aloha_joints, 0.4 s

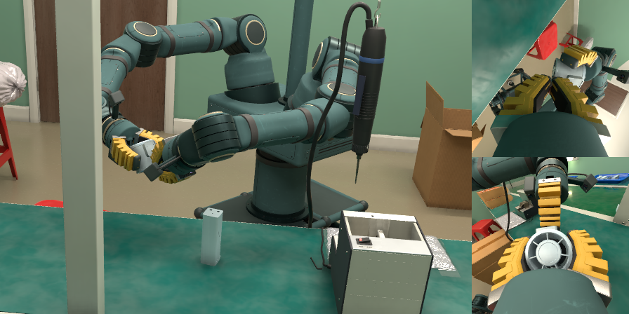R joints 3 85 45 52 19 50 78, 671 217 142, -8 98 -19, 100 8 -1, 51. L joints 43 79 84 48 137 -93 8, 670 265 141, -7 -82 -57, 5 -58 81, 0. Torso joints 7. Camera 1327 1143 615, -64 -67 -38, -74 67 7
[0.758, 1.385, 1.458, 0.843, 2.395, -1.626, 0.142, 0.00, 0.048, 1.479, 0.790, 0.902, 0.323, 0.867, 1.363, 0.58, 0.007]

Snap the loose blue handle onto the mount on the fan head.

[0.756, 1.377, 1.460, 0.824, 2.399, -1.645, 0.136, 0.00, 0.048, 1.479, 0.790, 0.902, 0.323, 0.868, 1.363, 0.47, 0.007]
